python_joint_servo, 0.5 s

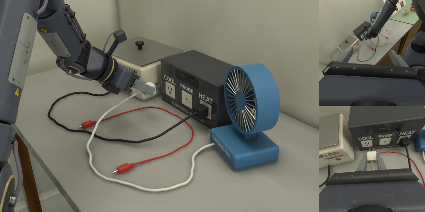R joints -37 49 -15 96 89 -42 119, 617 -82 918, 74 -31 -59, -38 -92 0, 27. L joints 0 -33 -15 109 32 78 82, 288 233 1211, 51 -73 -46, -86 -39 -34, 110. Torso joints 460. Camera -118 -667 1347, 71 53 -46, 58 -82 -4
right.servo_j([-0.639, 0.857, -0.263, 1.677, 1.554, -0.734, 2.084])
right.gripper.move(0.027)
left.servo_j([-0.004, -0.569, -0.262, 1.907, 0.558, 1.360, 1.429])
left.gripper.move(0.110)
torso.move(0.460)

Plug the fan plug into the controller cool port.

right.servo_j([-0.574, 0.972, -0.273, 1.569, 1.469, -0.657, 2.123])
right.gripper.move(0.000)
left.servo_j([-0.004, -0.569, -0.263, 1.907, 0.559, 1.361, 1.428])
